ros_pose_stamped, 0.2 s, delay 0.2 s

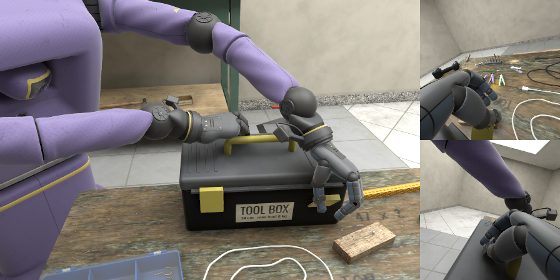R 626 301 164, 3 64 -77, 77 48 42, 0, tips 16 36 104, 26 44 107, 7 44 107. L 865 266 115, 14 -36 -92, -99 -9 -12, 17, tips 17 -23 106, 26 -56 107, 7 -56 107. Camera 977 -183 509, -57 64 -51, 76 65 -3
right_pose: {position: {x: 0.6260, y: 0.3007, z: 0.1637}, orientation: {x: -0.405, y: -0.849, z: -0.313, w: 0.133}}
right_gripper: {position: 0.0000}
right_thumb: {thumb_x: 0.0163, thumb_y: 0.0355, thumb_z: 0.1042}
right_index: {index_x: 0.0263, index_y: 0.0439, index_z: 0.1070}
right_middle: {middle_x: 0.0072, middle_y: 0.0439, middle_z: 0.1070}
left_pose: {position: {x: 0.8654, y: 0.2662, z: 0.1147}, orientation: {x: 0.716, y: -0.671, z: 0.175, w: 0.084}}
left_gripper: {position: 0.0172}
left_thumb: {thumb_x: 0.0167, thumb_y: -0.0231, thumb_z: 0.1059}
left_index: {index_x: 0.0263, index_y: -0.0559, index_z: 0.1068}
left_middle: {middle_x: 0.0072, middle_y: -0.0559, middle_z: 0.1068}

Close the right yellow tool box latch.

right_pose: {position: {x: 0.6262, y: 0.2947, z: 0.1405}, orientation: {x: -0.405, y: -0.849, z: -0.312, w: 0.133}}
right_thumb: {thumb_x: 0.0153, thumb_y: 0.0375, thumb_z: 0.1042}
right_index: {index_x: 0.0263, index_y: 0.0412, index_z: 0.1059}
right_middle: {middle_x: 0.0072, middle_y: 0.0443, middle_z: 0.1067}
left_pose: {position: {x: 0.8518, y: 0.2780, z: 0.1146}, orientation: {x: 0.717, y: -0.671, z: 0.171, w: 0.085}}
left_gripper: {position: 0.0015}
left_thumb: {thumb_x: 0.0164, thumb_y: -0.0312, thumb_z: 0.1057}
left_index: {index_x: 0.0263, index_y: -0.0465, index_z: 0.1068}
left_middle: {middle_x: 0.0072, middle_y: -0.0465, middle_z: 0.1068}
